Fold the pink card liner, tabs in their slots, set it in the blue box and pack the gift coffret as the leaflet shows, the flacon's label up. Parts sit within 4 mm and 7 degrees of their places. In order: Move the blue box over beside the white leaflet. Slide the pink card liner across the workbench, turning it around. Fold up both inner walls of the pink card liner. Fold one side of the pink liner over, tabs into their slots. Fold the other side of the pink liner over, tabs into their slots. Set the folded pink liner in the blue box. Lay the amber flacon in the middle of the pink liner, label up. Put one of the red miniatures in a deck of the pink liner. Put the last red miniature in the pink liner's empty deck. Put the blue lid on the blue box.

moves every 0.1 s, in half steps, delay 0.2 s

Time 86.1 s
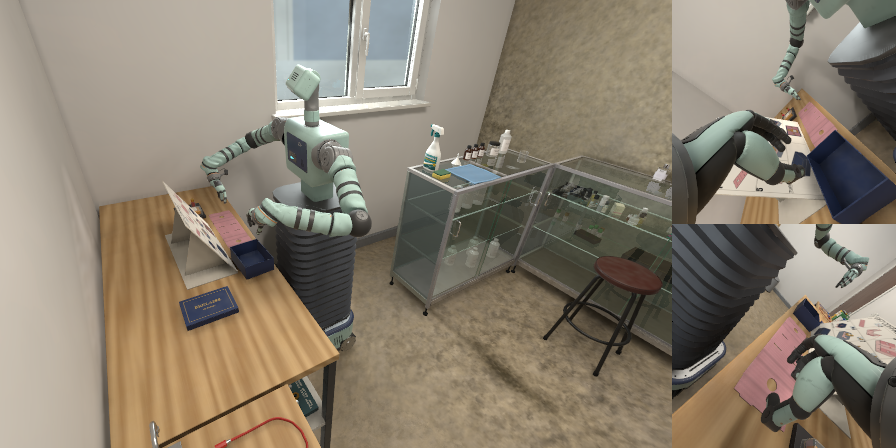C531 R364700623507599490554488417032t513509591i513570592m505536562e390641700 L433661504480595525557532424035t512488606i517432607m504447600e523639483

Lm501501482
Lm500501492
Lm500501496
Lm500501498
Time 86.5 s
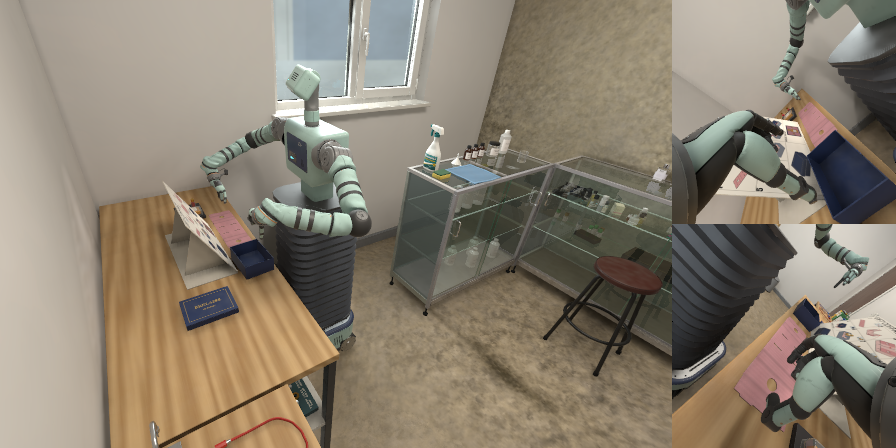C531 R364700623507599490554488417032t513509591i513570592m505536562e390641700 L433661504480595525557532424059t512510603i513415605m505462565e523639483

R502498501t500502500i500498500 L502496501t501499500i500501500
R502516501t501505500i501495500 L501476503499500497500t500493501i499506497
R501540498 L497454508495502496500t500490499i499511491
R500548500 L482458541493502496500t500487494i500509489
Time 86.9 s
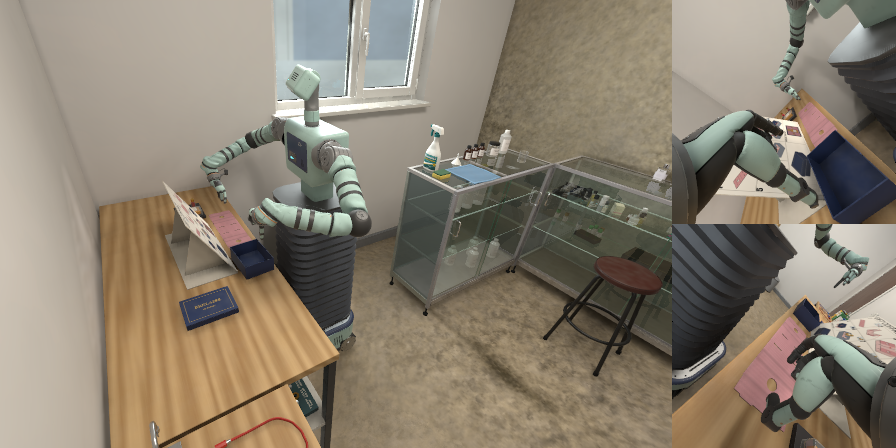C531 R364701623506599490554488417031t513510591i513569592m505536562e391642699 L433660504480595525557532424057t513510603i513417606m505464563e523637482

R502544501t500504499i500497499 L463476579494502494500t500487488i501509488
R501526503500500500500t499500500i500499500 L454490601494504494500t500489488i501508493
R499508502t499501499i500497499 L452494608493504496500t500490492i500504496
Rt500499500i500501500 L450496612495502496500t500497496i500503499
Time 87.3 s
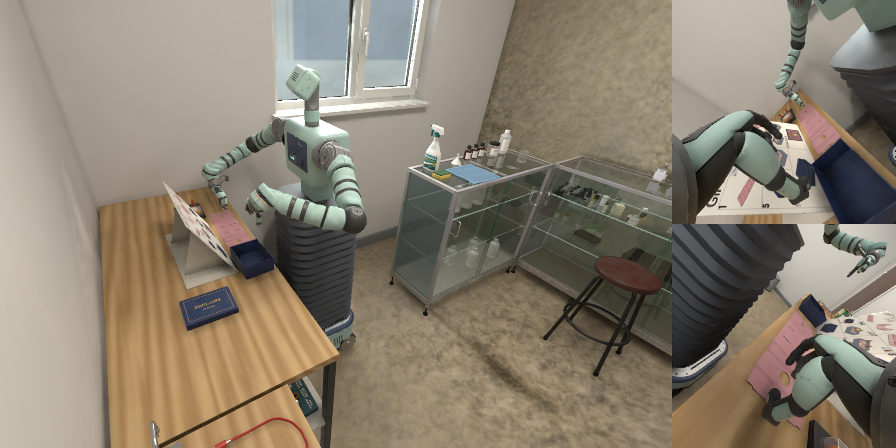C531 R364711623507599490554488417023t514515590i513564591m505536562e392648696 L427653516485597520557525422034t513494596i513430594m505464563e512634479

L450498612495502496500t500497499i500502500e393518511
L451504610495504496500t500498499e387522522
L452516606495504496500t501493499i501506499m500500498e391522531
L461548586495502496500t500499500i500501500m500500499e422538537
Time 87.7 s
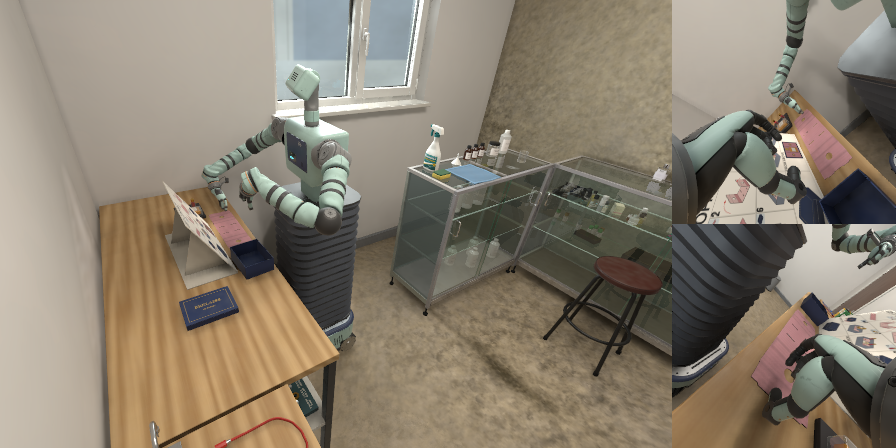C531 R364711623507599490554488417024t513514590i513564591m505536562e392648696 L416654540490598515556519419026t513488591i513435592m505464563e489637481

L476582559496500499500i500499500e463558542
R504496499 L490606530498500499500m500500501e499570540
L501616511498502499500t500501500e523572539
L506618502
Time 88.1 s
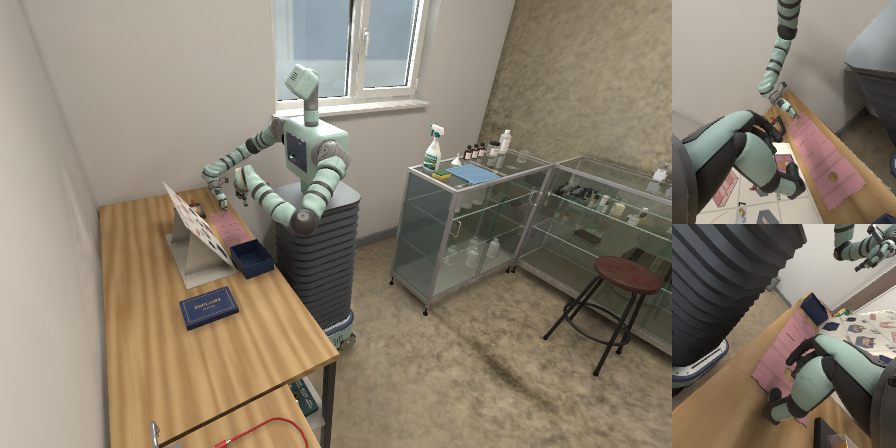C531 R364711623507599490554488417024t513514590i513565591m505536562e392648696 L408667556493599512555514418023t513485591i513436591m505464562e479648489

L504616499497500501500
L502612501
L502604501498500499500
L504582501
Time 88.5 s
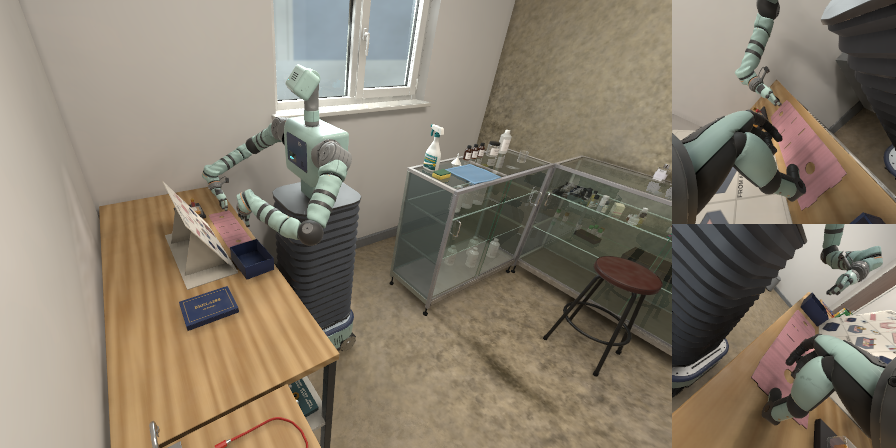C531 R364711623507599490554488417024t513514590i513565591m505536562e392648696 L408694556493599511555513417024t513486591i513435591m505464562e486661498

L504556499e511526525
L503530499
hold
hold
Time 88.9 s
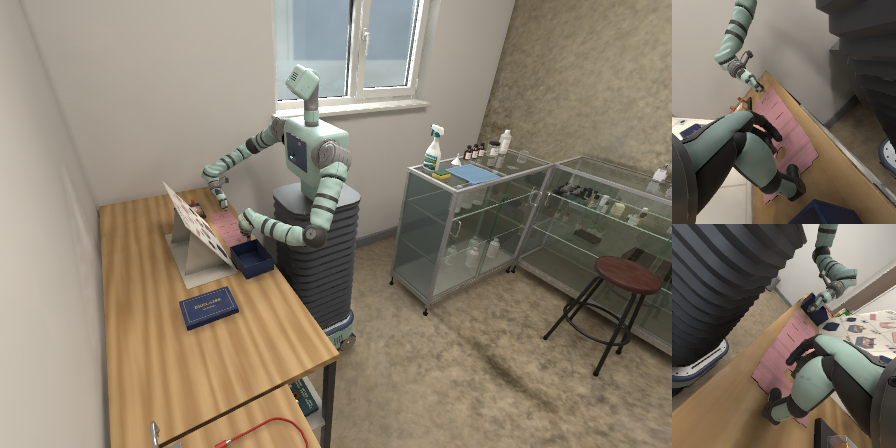C531 R364711623507599490554488417024t513514590i513565591m505536562e392648696 L408711557494599511555512417024t513486591i513435591m505464562e488667503

hold
hold
L504496499
L505496497
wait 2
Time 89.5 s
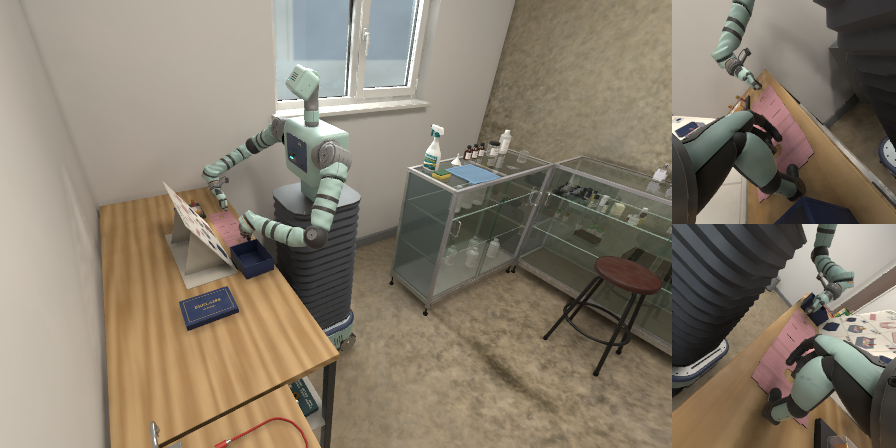C531 R364711623507599490554488417024t513514590i513565591m505536562e392648696 L408711557494599510555512417024t513486591i513435591m505464562e488667503

R502508501 L502508501
R502516501 L500518500499502502500
R502516501 L500516500
R502512501 L502512501
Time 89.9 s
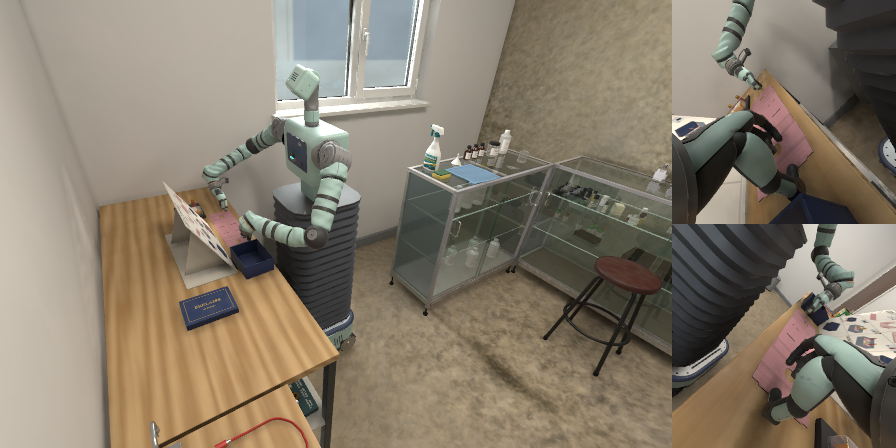C531 R364713623507599490554488417024t513514590i513565591m505536562e392649696 L408713556494599510555512417024t513486591i513435591m505464562e488668504

R503508499 L502510501
R503506499 L503508499
R502504501 L503506499
R503504499
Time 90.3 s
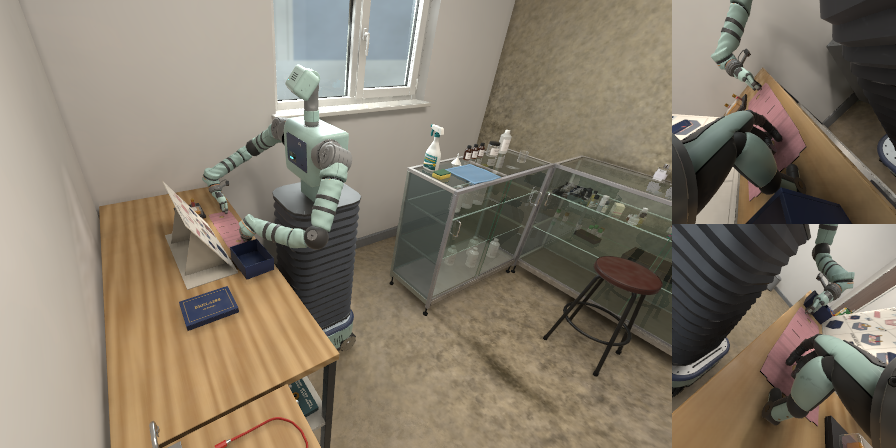C531 R364716623507599490554488417024t513514590i513565591m505536562e392650695 L408716556493599510554512417024t513486590i513435591m505464562e488668504

R503504499 L500506500
hold
Rt500499501 Lt501502501
R506502496 L499502504
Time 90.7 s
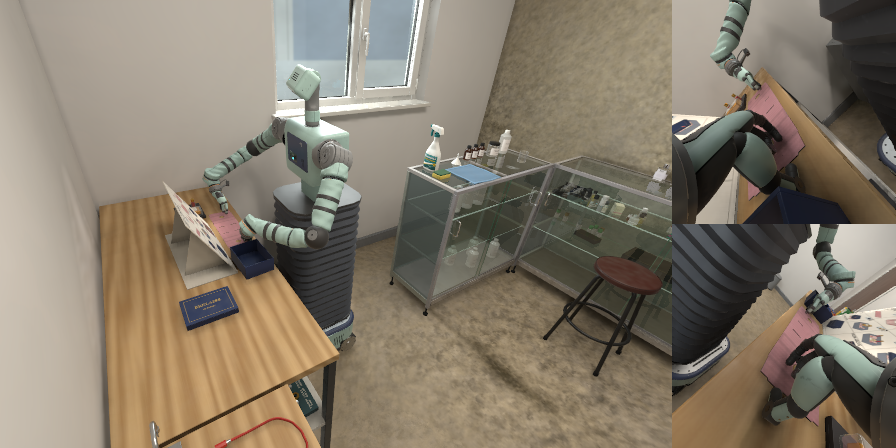C531 R364716623506599490554488417024t513514590i513565591m505536562e392650695 L408716556493599509554512417023t513485590i513435591m505464562e488668504

R507500492 L496498507t501502502
R508500490 L494498511
R508500490t501500501 L494500511
R509500492 L497500508
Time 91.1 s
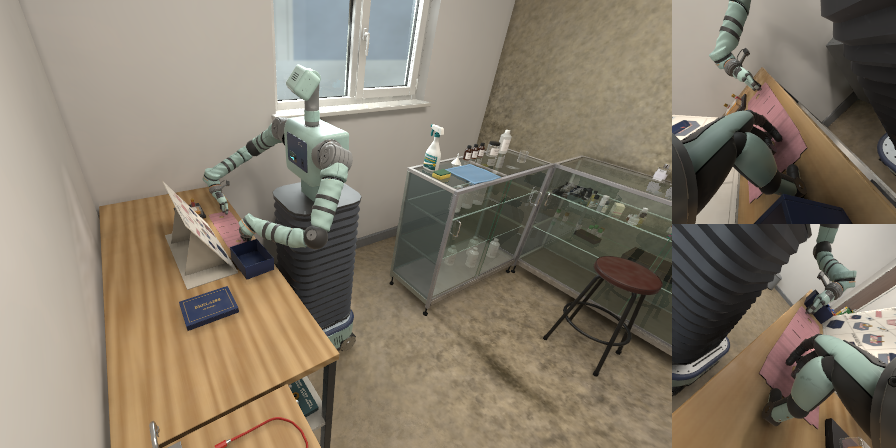C531 R365716622506599490554488417024t513514590i513565591m505536562e392651694 L407715558493599509554512417025t514487591i513435591m505464562e487668505

R509502492500500500500 L497502508500500500500
R508504494505500504500 L497504508495500496500t500499500
R508506494512500508500t500503500 L498504506488500492500t500498500
R508504494516500509500 L498504506483500488500t500497500
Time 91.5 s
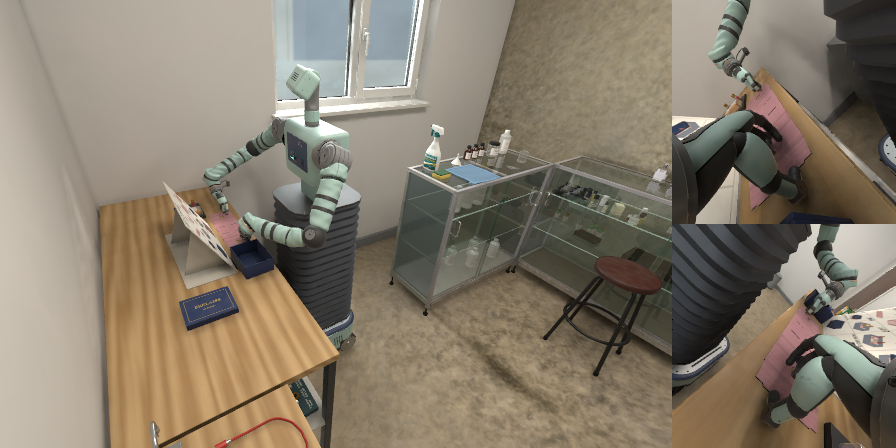C531 R365716621504600492554491417027t513511591i513565591m505536562e392650694 L407715558495600507554509417027t514489591i513435591m505464562e485668505

R506502494518500510500t501504500 L498500506483500488500
R506498496519500513500t501504499 L501498504483500488500t500495499
R505496497519500513500t500507498i500497501m500500499 L501496503481500487500
R506494496518500510500t500510497i500494500m500500497 L501494504483500488500t500494498
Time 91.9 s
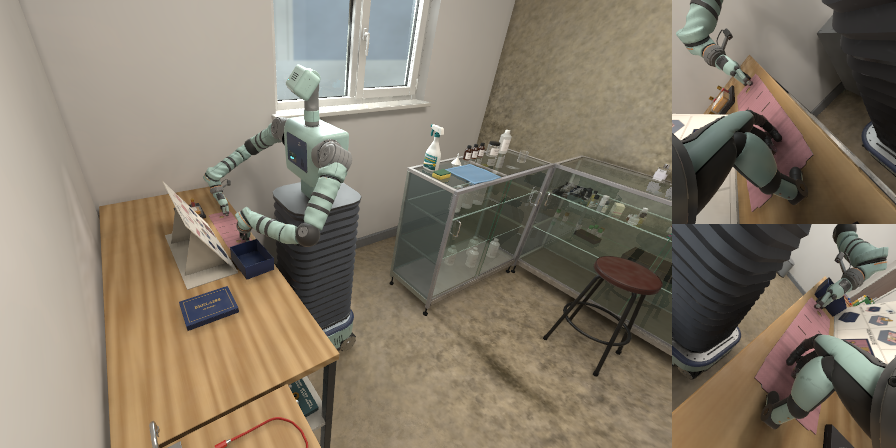C531 R365716621496600506554507416027t513511592i514564590m505536562e390648694 L406715559504600494554493416027t514490592i514436590m505464562e479666505

R508492496516500509500t500513497i501491499 L500492506484500491500t499495498
R509488492t501511497i501494499m500500497 L497488508t499493498i500503500m500500499
R510482489t500508498i500499500m500500497 L497484509t500491497i501506499m500500497
R513482485496500499500t501502498i499508502m500500503 L496482513503500503500t500496498i500499500m500500501
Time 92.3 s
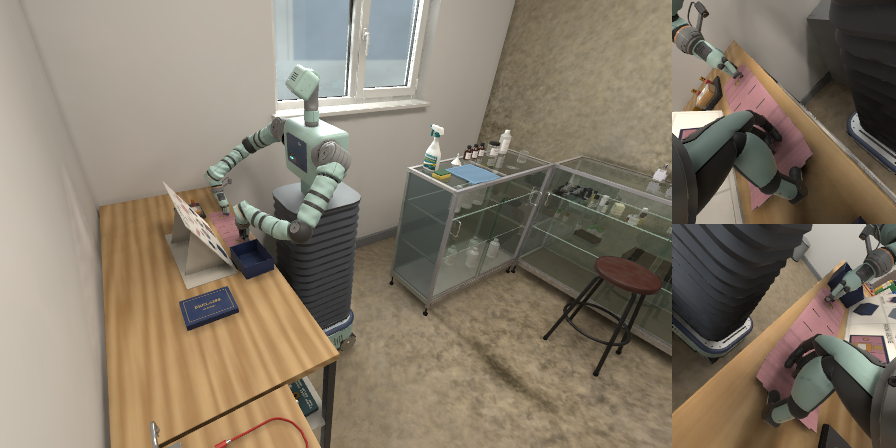C531 R365714621489598516554519418022t513512592i515557589m505537559e387646693 L406714559510598484554480418027t514490592i513436591m505464562e473663506

R514484484491500495500t500503498 L495484515509500505500m500500501e501508509
R514488484490500492500 L494488517511500506500t500495498
R514492484490500492500 L492490518513500506500t500494498
R514496484488500492500t500505498 L489494520512500508500t500494498
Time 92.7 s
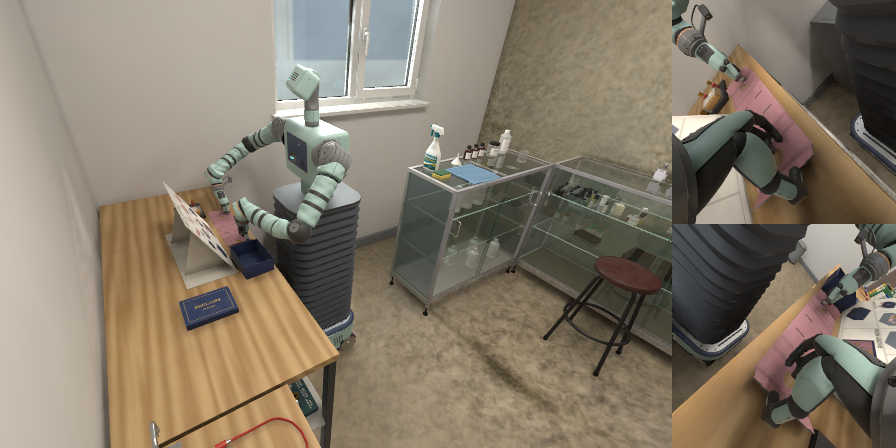C531 R367711619492599512554514417026t514511591i514564591m505536562e387645693 L405711561508599488554486417027t514489591i514436591m505464562e473664506

R513500487488500492500 L492500516512500508500
R501500503490500492500 L502500501511500506500
R492498516490500492500t501500500 L514496484511500506500
R488494523490500492500t501499501 L519492475510500508500
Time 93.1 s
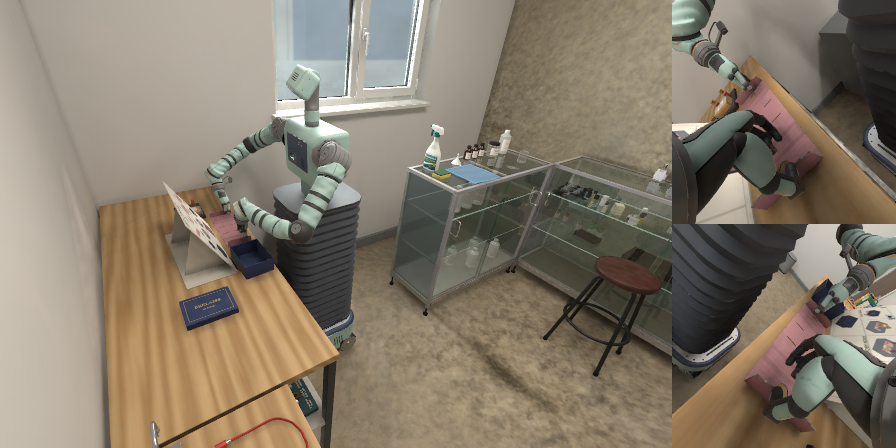C531 R368710616497600504554505416021t513517589i514564591m505536562e388646694 L403709564503600496555495416021t513483589i513435591m505464562e475665507

R487492525490498492500 L520492473512500508500t500501501
R489496522487498494500t500498501 L518498477512500508500t500502501
R492504518489500494500 L515504482510500508500
R496504511495500496500 L509504490t500502501
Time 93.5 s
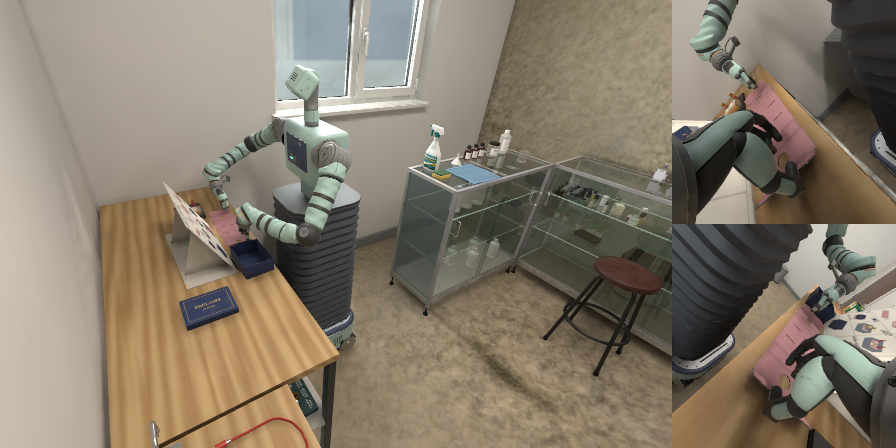C531 R365709621503600495555494417022t514516590i514564591m505536562e390646697 L407709558497600504555505416022t513484590i513435591m505464562e483666503

L503500497502500501500
L503498499
hold
hold
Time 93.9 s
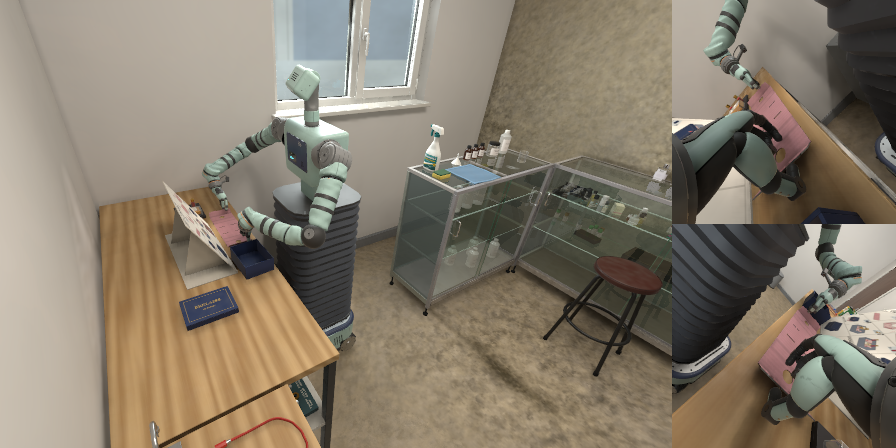C531 R365710623505600493555491417024t514514590i514564591m505536562e391646697 L407710557495600507554508417024t513486591i513435591m505464562e486666503

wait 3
R503496499
hold
hold
R509510492497502497500t499497500i499503500 L502508501505500504500t500503500i500497500
R513520485493502496500 L502520501507500504500t499503500
R514522484 L498522506505500504500
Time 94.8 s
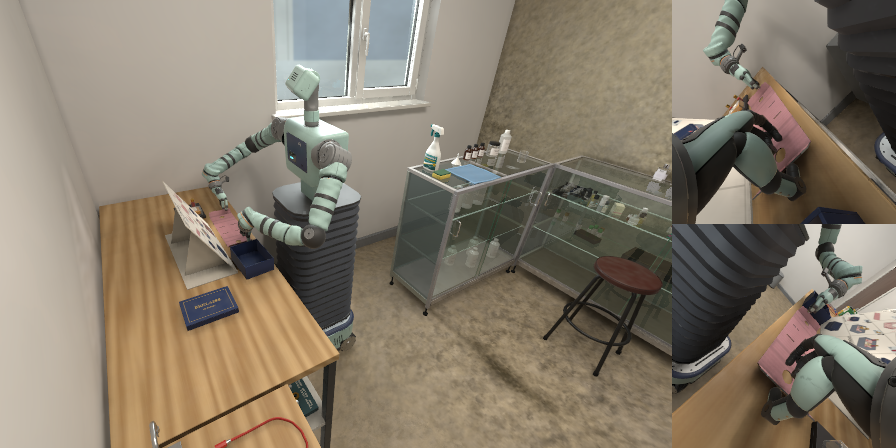C531 R365710622505600492555491417024t514514590i514565591m505536562e391647696 L407710557495600507554509417024t513486591i513435591m505464562e487667503

R514518484 L494518513
R514510484 L492510518t500501500
R515502482 L489502520
R512498483503500503500 L491500516497500497500
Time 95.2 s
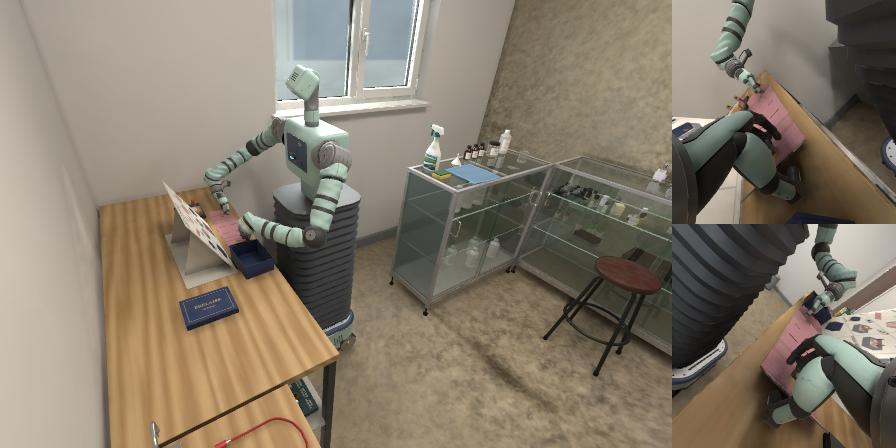C531 R368715619507599490554488417028t513512590i513567591m505536562e392651694 L406715559493599511554513417028t513488591i513433591m505464562e486669506

R511500485507500504500 L494500513491500495500
R509500490518500510500t500499500 L497498509482500490500
R506498494526500517500 L498498506474500483500
R504496495529500520500 L499496504471500480500
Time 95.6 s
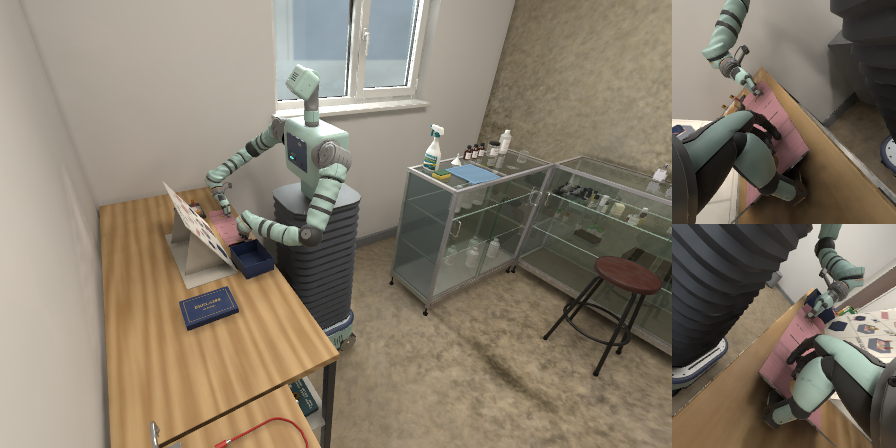C531 R370716616504600495554493416028t513511590i513567591m505536562e391651693 L404715563496600506554507416029t513490591i513432591m505464562e480668508

R504496495530500518500 L499494504471500480500e448482512
R504494495530500518500t500501500i500501502 L499492504470500482500t500498499i499500501
R505494497528500518500i500502502 L499492504472500482500
R505494497528500518500 L499492504472500482500i499499502
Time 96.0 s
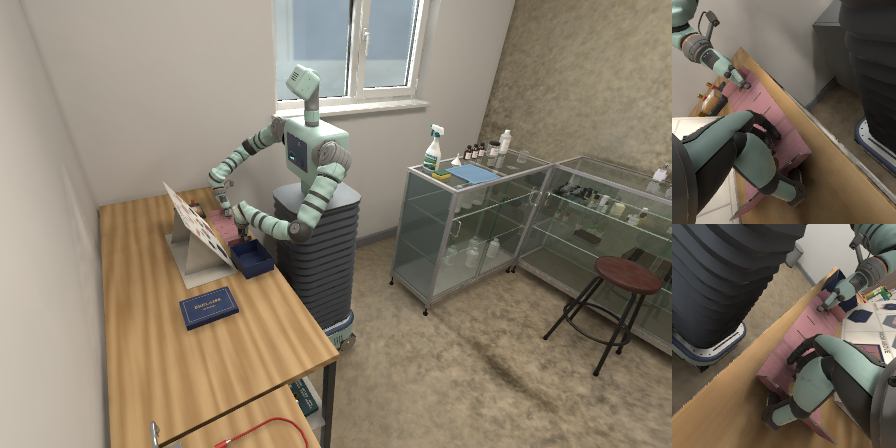C531 R370715615490598516553519418029t513510591i513566590m505536562e385647689 L404715563511598484553481418029t513490591i513433590m505464562e469664510

R504494495524500516500i499503502 L497492503475500486500
R506488494503500503500t500502499 L496486505496500499500
R508480490483500488500i499504503 L495478509517500512500
R511474485479500487500 L493474515521500513500
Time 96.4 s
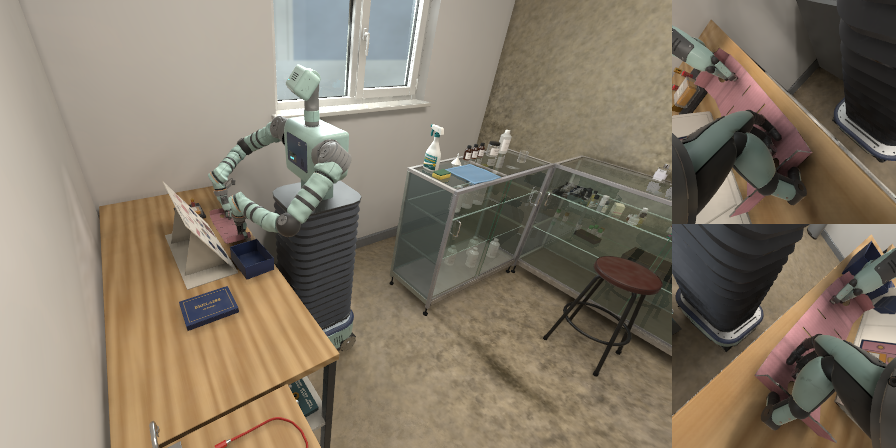C531 R370713615479592532550538422029t513510591i513566591m505536562e382646686 L403713563521593468550462422028t513489591i513433591m505464562e461660512

R515472482482500490500t499502499i500499499 L492474516518500510500i500500499
R515478480486500491500 L492480516516500509500
R511486485488500492500 L494486513514500509500
R501494503488500492500 L503494497512500508500
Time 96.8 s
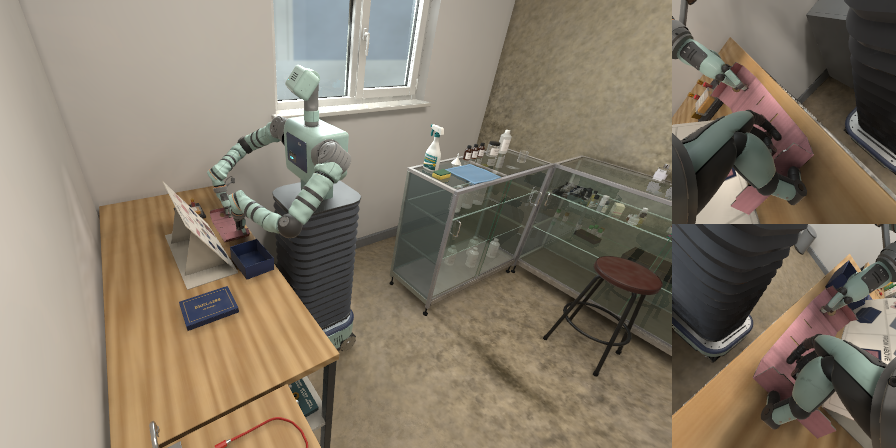C531 R372708611488597519553522418029t513511590i513568592m505536562e383645688 L401708567512598482553478418028t513489590i513432592m505464562e464662511

R489500520488500492500t499501500 L516498478512500508500
R482494530485500489500 L526488465512500508500
R475484532479500487500 L527474463512500508500t499500500
R455470515475500486500t500499500 L504470499509500505500t500501500
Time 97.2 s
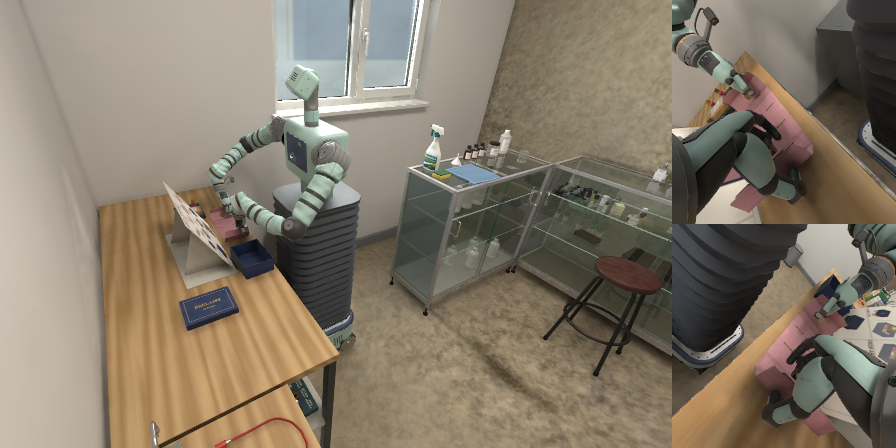C531 R371708613494599509554511416027t513512590i513568591m505536562e386644693 L402707565506599491554489417028t513488590i513432591m505464562e472663506

R435462498475500486500t501499500 L475476542505500504500
R437466492481500487500 L459498560e457510547
R453474491486500491500 L462522559502500501500
R477482492 L477534539
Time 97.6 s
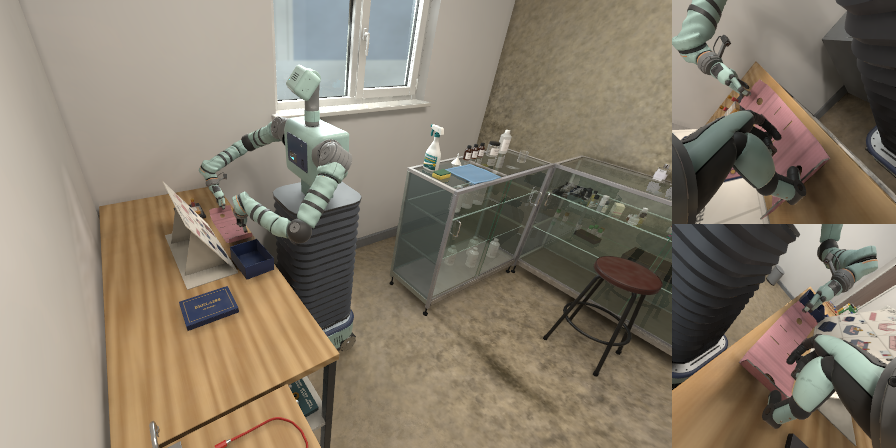C531 R360701614506599491554490416028t513512590i513568591m505536562e385643691 L400702568502600497554496416028t513489590i513432591m505464562e469664510

R499490497498500499500 L494534517
L503520505
hold
hold
